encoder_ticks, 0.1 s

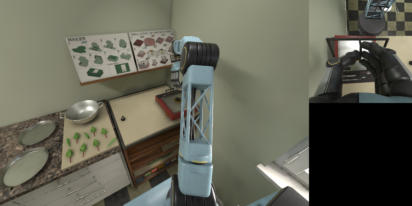R joints 33 36 7 67 -11 104 -114, 624 -360 272, -45 10 -89, 7 100 7, 0, tips 0 -13 175, 30 10 177, 0 10 178, -30 11 178. Torso joints 472. Camera 17 164 725, 70 -35 -63, -45 -89 0
2424,2463,2123,2805,1924,3228,749,0,0,-13,175,30,10,177,0,10,178,-30,11,178,472

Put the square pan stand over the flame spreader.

2434,2465,2120,2818,1921,3199,741,0,0,8,164,30,-1,173,0,-1,173,-30,-2,172,472
